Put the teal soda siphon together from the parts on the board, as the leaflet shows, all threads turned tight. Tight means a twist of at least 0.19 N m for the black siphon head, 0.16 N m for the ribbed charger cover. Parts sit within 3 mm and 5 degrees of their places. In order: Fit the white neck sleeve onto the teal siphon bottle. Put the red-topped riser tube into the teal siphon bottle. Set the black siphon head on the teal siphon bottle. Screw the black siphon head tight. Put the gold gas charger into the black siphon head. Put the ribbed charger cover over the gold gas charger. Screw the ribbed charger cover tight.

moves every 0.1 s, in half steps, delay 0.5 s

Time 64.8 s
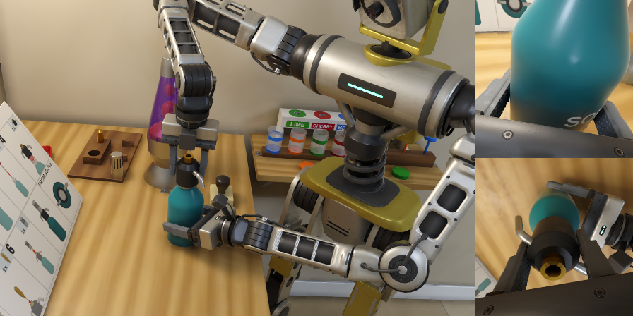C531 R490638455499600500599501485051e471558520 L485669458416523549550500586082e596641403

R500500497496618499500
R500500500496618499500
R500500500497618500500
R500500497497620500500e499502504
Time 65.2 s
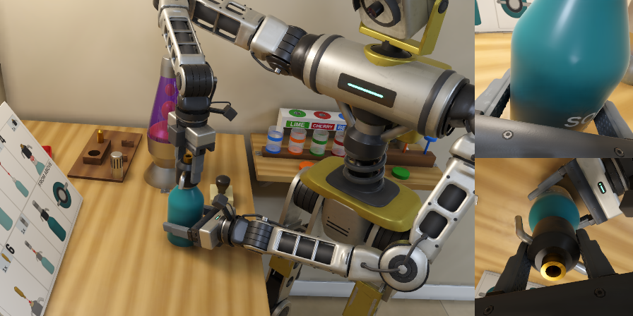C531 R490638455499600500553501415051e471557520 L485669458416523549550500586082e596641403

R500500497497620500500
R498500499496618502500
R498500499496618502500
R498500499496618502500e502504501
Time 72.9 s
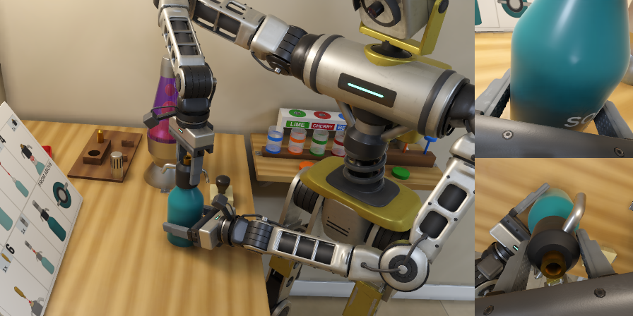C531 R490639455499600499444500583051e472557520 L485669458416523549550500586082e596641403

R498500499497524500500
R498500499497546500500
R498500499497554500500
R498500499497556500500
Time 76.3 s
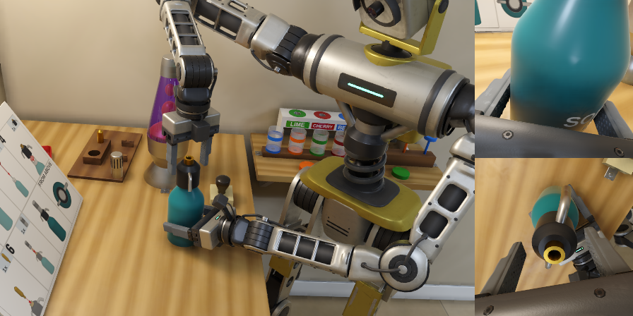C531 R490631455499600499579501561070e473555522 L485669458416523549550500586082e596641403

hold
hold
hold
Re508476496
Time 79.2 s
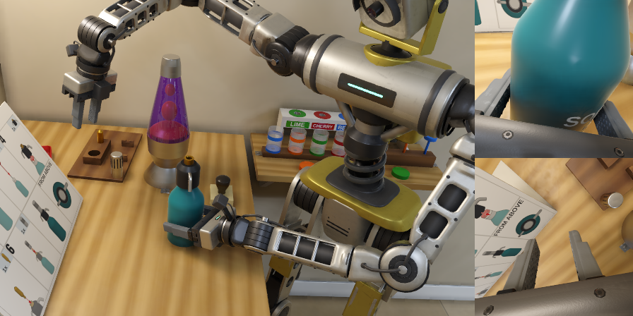C531 R426628484480598505550506587036e480556537 L485669458416523549550500586081e596641402

R504554615508486506500
R505552610508486506500
R504548599508486506500
R503536575506490505500
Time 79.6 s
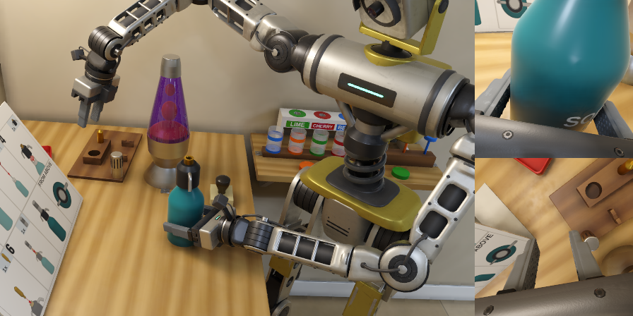C531 R424638504473596506539505592036e486553544 L485669458416523549550500586081e596641402

R503524547505494504500
R502512523
hold
hold
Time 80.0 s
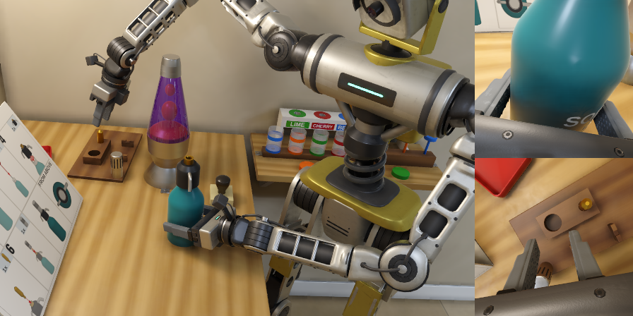C531 R425650528468594507529502596036e490549547 L485669458416523549550500586081e596641402

R490522502
R481544505
R477552507
R479546506
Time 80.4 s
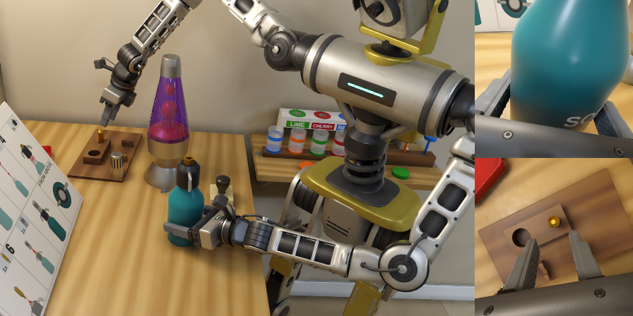C531 R425655539464593509523500597036e490550547 L485669458416523549550500586081e596641402

R486538504
R490528502
R494514501
hold
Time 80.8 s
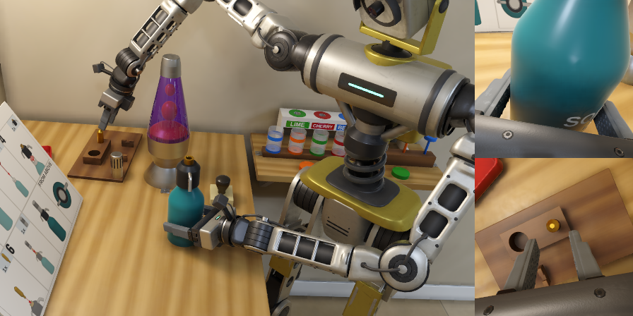C531 R423660540465593509523500597036e488554547 L485669458416523549550500586081e596641402

hold
hold
R500500503500500500474
hold
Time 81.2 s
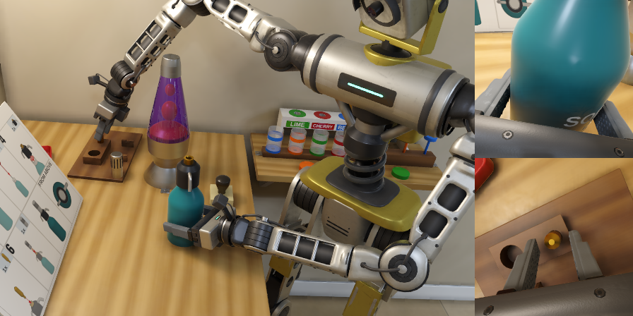C531 R420669541465593509523500597036e485563547 L485669458416523549550500586081e596641402

R500500500
hold
hold
R500500500500500500493
hold
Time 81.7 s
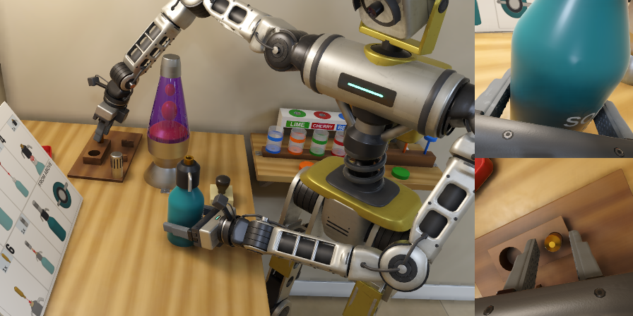C531 R420669541464593509523500597026e485563547 L485669458416523549550500586081e596641402

hold
R500480500
R500460500
R500442500
R503432497498498499500
R507412485500490497500
R517400467502480494500
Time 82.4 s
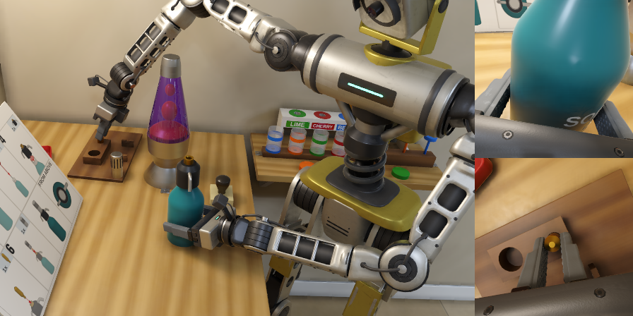C531 R419669541464593509523500597017e485563547 L485669458416523549550500586081e596641402

R528404440505464488500
R539418418505448484500
R543426406505440484500
R544426405504440485500e525486510
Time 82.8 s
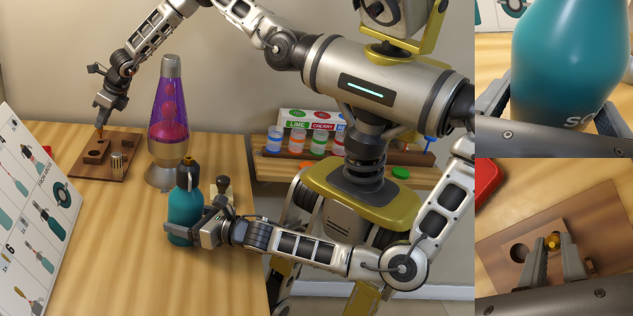C531 R420658541464593508523500597017e488555548 L485669458416523549550500586081e595641402

R547428404503440487500
R550430404500438487500
R556434403499434489500
R563440404498430490500
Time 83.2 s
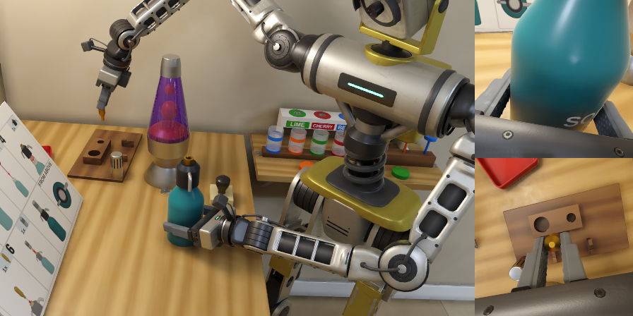C531 R425638529470595503497496600017e496543549 L485669458416523549550500586081e595641402

R572452409495428491500
R579464412491428492500
R587474416489428494500
R591484420488430498500
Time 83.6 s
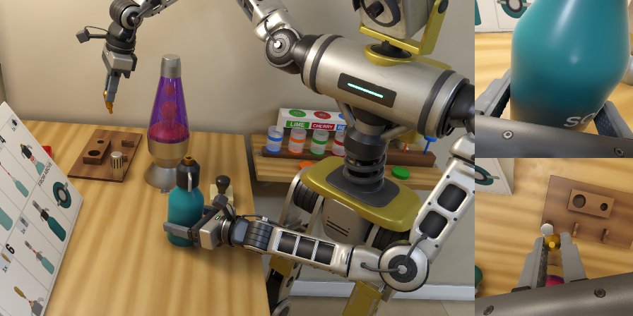C531 R435622509480598494454496589017e501540551 L485669458416523549550500586081e596641402

R595492425486430499500
R598498428484430500500
R597500432483432502500
R590500437482438503500
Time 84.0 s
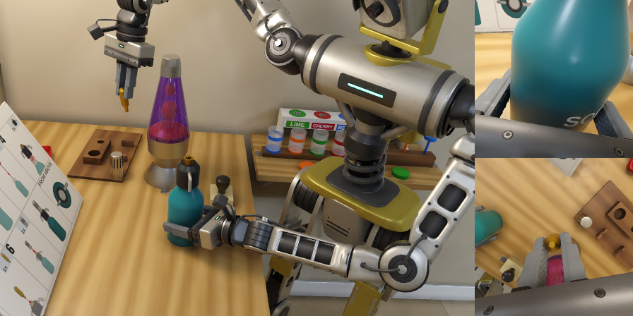C531 R448612492491598485419501559017e501542552 L485669458416523549550500586081e596641402

R572500450485452503500
R549500465487466503500
R525500482492482501500
hold
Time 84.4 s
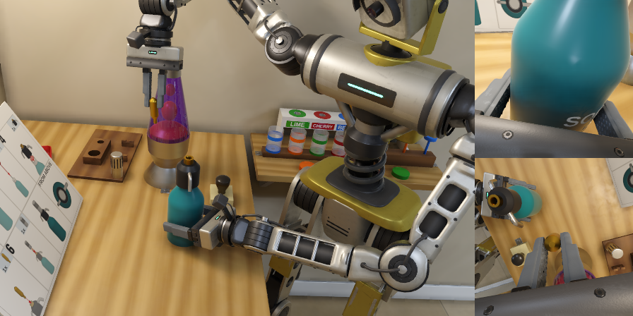C531 R471609473504596473400505503017e498548554 L485669458416523549550500586081e596641402

hold
hold
R505506488
R509512476503502500500
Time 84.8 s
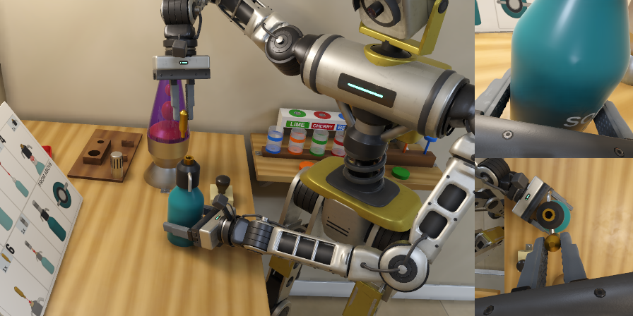C531 R487609463513593466406500466017e493556552 L485669458416523549550500586081e596641402

R512514473
R510514475
R508516481
R506516489
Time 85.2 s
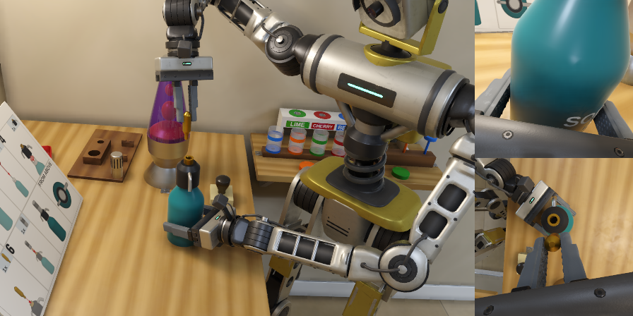C531 R488609462514593465407500463017e493556552 L485669458416523549550500586081e596641402

R504516495
R501516498
hold
hold
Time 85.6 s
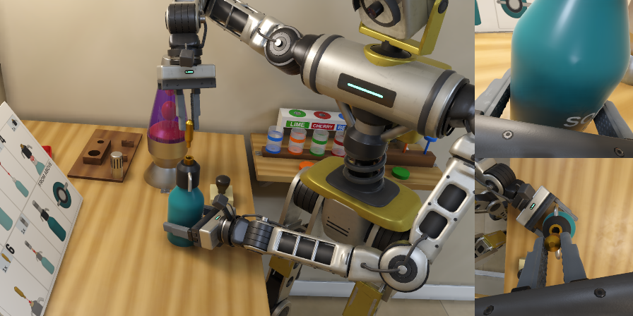C531 R490612457514593466407500464017e485564548 L485669458416523549550500586081e596641402

hold
R500504500
R499510502
R500512500
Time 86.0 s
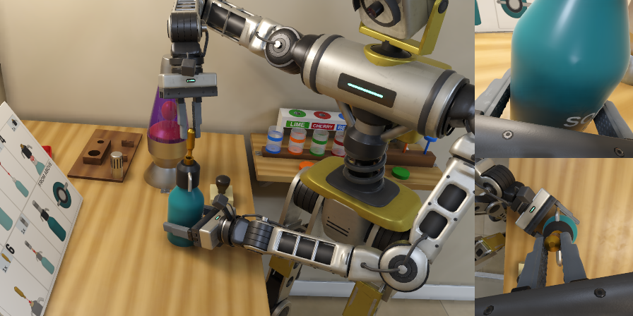C531 R491615455514593466407500464017e483568546 L485669458416523549550500586081e596641402

R500512500
R500514500
R500512500
R500506500
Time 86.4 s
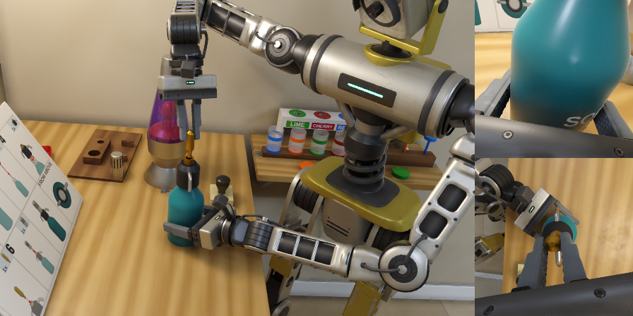C531 R490616455514593466407500464017e483568546 L485669458416523549550500586081e596641402

hold
hold
R500502500502500501519
hold
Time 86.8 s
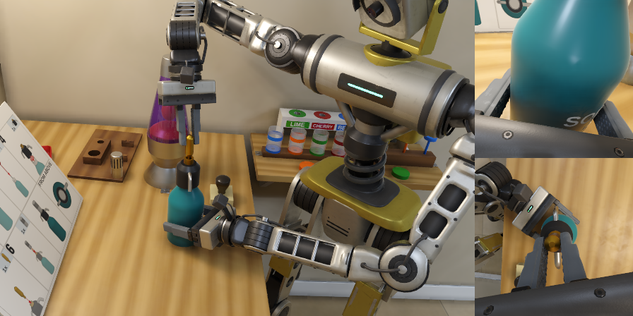C531 R490619455513593466407500464017e484567546 L485669458416523549550500586081e596641402

hold
hold
R499494502
R497472510
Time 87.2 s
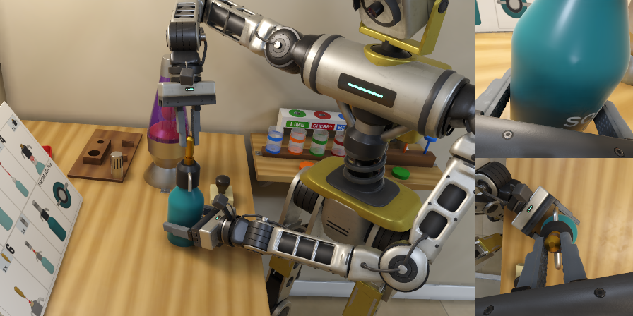C531 R490619455513593466407500464017e484567546 L485669458416523549550500586081e596641402

R492450519500502500500
R483442524504514495500
R473446524506530489500
R459468521511552483500
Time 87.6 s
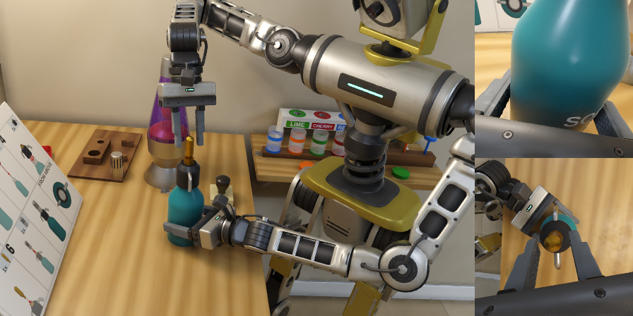C531 R490620455513593466407500464036e483568546 L485669458416523549550500586081e596641402

R449490518518570478500
R443500516520580475500
R443502516521582478500
R445502517519584480500e502460481
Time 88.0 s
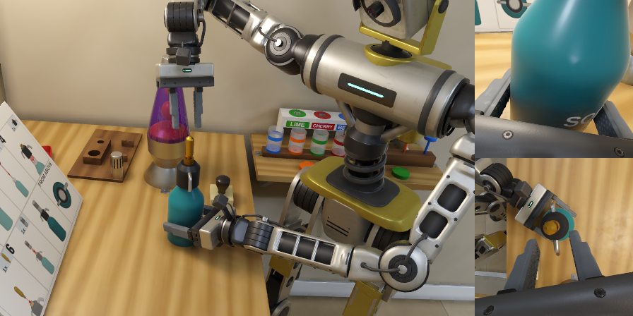C531 R488609460513594467404503471036e488560549 L485669458416523549550500586081e596641402

R445502517518584481500
R444502518518584484500
R445506520520584485500
R448512522519586487500
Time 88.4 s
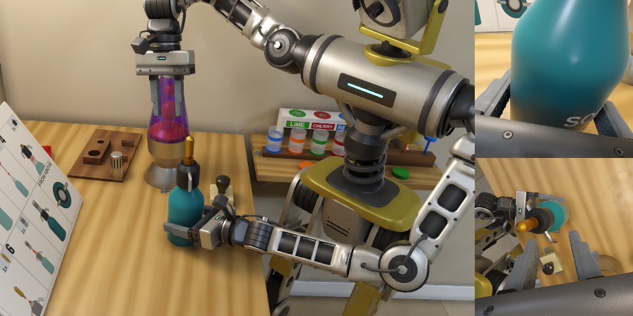C531 R478607463512595472403517516036e489554549 L485669458416523549550500586081e596641402

R451518525517586488514
R458526530516584490500
R462532534516584490500
R467538537515582491500
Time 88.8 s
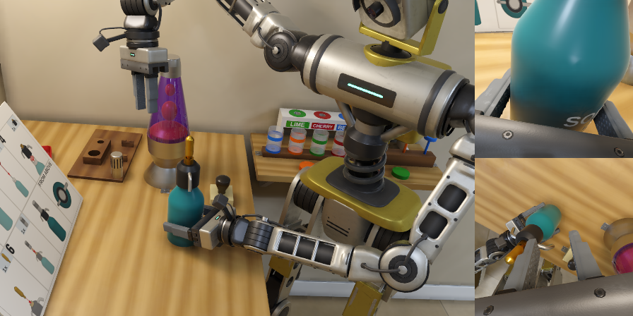C531 R464607467510597479441523577036e490546544 L485669458416523549550500586081e596641403

R470544540515580494500
R475550544514578496500
R479556548514578496500
R479560550513578497500
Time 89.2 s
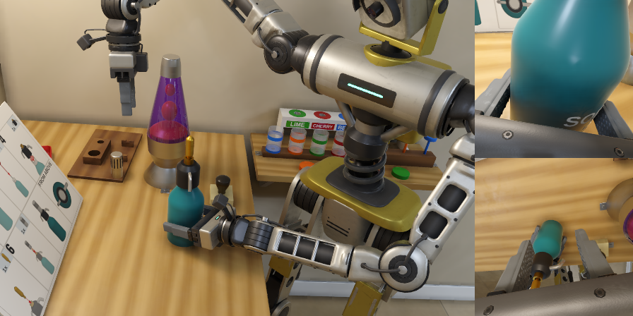C531 R455612473508599486501514599050e490539538 L485669458416523549550500586081e596641403

R479562550514578499500
R481560549513578500500
R481560549513578503500
R481562549513578503500
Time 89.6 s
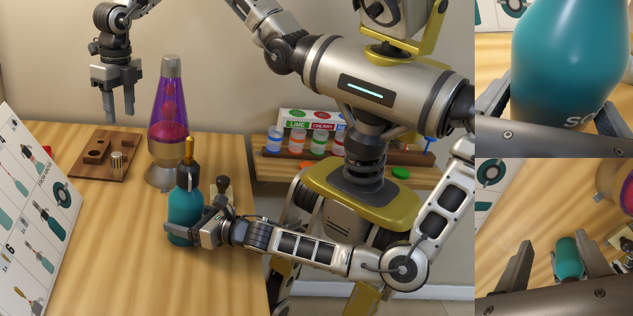C531 R448622482507599492557502582050e489535534 L485669458416523549550500586081e596641403

R479560550513578503500
R482558547512576505500
R482554544511570506500
R485542534506554505500
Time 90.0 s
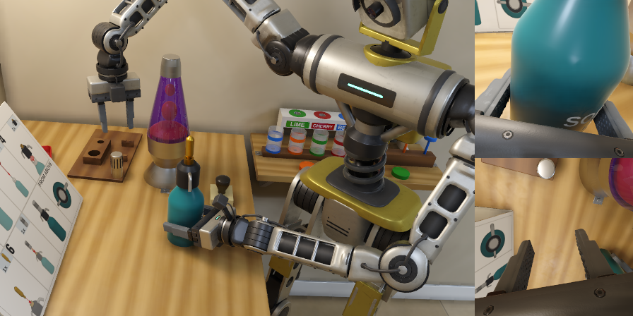C531 R444635493505600499593496537050e486535528 L485669458416523549550500586081e596641403

R491528524505536504500
R498514512503518503500
hold
hold
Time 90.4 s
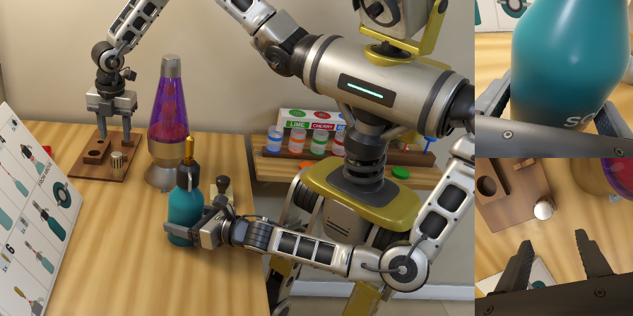C531 R440649503504600506598497480050e481538521 L485669458416523549550500586081e596641403

hold
R499526502
R500552503497500500500
R502562504
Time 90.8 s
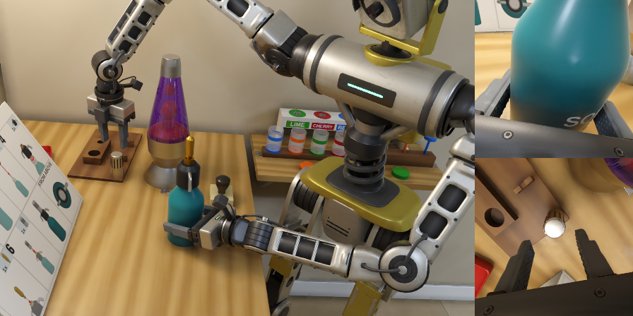C531 R438654508503600508591500458050e478541518 L485669458416523549550500586081e596641403

R503558503496500502500
R503546503
R503532503
R500516500
